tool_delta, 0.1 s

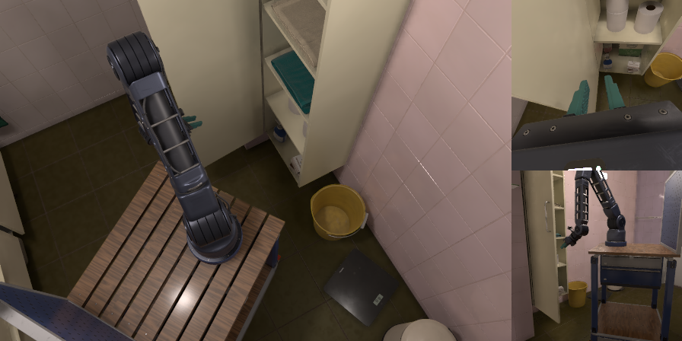R -294 1457 858, 59 60 54, 71 -6 -70, 28. Camera 2316, -3 92 40, 100 3 0

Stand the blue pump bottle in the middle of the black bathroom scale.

R491518570505496492500
